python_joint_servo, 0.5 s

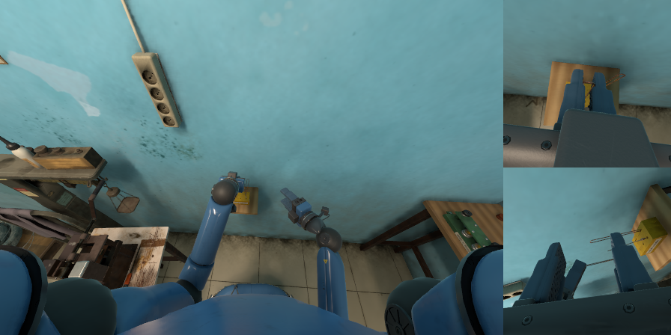R joints 8 -26 131 -128 47 38, 461 -137 294, 84 47 -26, -23 -12 -97, 50. L joints -23 3 124 -13 -81 12, 548 68 295, 72 -7 -69, -12 -99 -3, 11. Torso joints 786. Base. Head 0 50. Camera 108 -1 907, 64 0 -77, 0 -100 0
right.servo_j([0.132, -0.445, 2.278, -2.235, 0.820, 0.667])
right.gripper.move(0.050)
left.servo_j([-0.405, 0.049, 2.159, -0.226, -1.421, 0.217])
left.gripper.move(0.011)
torso.move(0.786)
base.move(0.000, 0.000, 0.000)
head.move(-0.001, 0.878)

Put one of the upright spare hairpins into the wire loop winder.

right.servo_j([0.134, -0.443, 2.275, -2.234, 0.822, 0.667])
left.servo_j([-0.077, -0.170, 2.417, 0.313, -1.608, 0.015])
left.gripper.move(0.006)
